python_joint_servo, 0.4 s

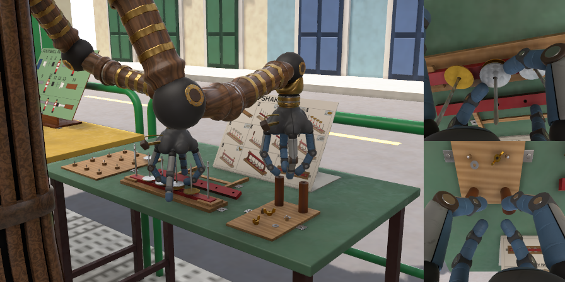R joints 90 24 -89 101 25 -100 -41, 537 -423 113, 0 0 -100, 71 70 0, 39, tips 0 -30 179, 29 0 179, 0 29 179, -29 0 179. L joints 20 41 -108 92 39 -80 30, 421 -99 31, 0 0 -100, -57 82 0, 40, tips 0 32 163, 121 0 174, 0 -28 163, -121 0 174. Torso joints 616. Base. Camera -557 -1135 520, 72 65 -24, 67 -74 -2
right.servo_j([1.578, 0.424, -1.549, 1.765, 0.430, -1.754, -0.723])
right.gripper.move(0.039)
right.move_thumb(0.000, -0.030, 0.179)
right.move_index(0.029, 0.000, 0.179)
right.move_middle(0.000, 0.029, 0.179)
right.move_ring(-0.029, 0.000, 0.179)
left.servo_j([0.348, 0.709, -1.883, 1.608, 0.681, -1.399, 0.521])
left.gripper.move(0.040)
left.move_thumb(0.000, 0.032, 0.163)
left.move_index(0.121, 0.000, 0.174)
left.move_middle(0.000, -0.028, 0.163)
left.move_ring(-0.121, 0.000, 0.174)
torso.move(0.616)
base.move(0.000, 0.000, 0.000)

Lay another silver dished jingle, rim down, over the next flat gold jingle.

right.gripper.move(0.040)
right.move_index(0.030, 0.000, 0.179)
right.move_middle(0.000, 0.030, 0.179)
right.move_ring(-0.030, 0.000, 0.179)
left.servo_j([0.350, 0.704, -1.888, 1.599, 0.673, -1.387, 0.518])
left.gripper.move(0.026)
left.move_thumb(0.000, 0.030, 0.162)
left.move_index(0.121, 0.000, 0.175)
left.move_middle(-0.001, -0.023, 0.160)
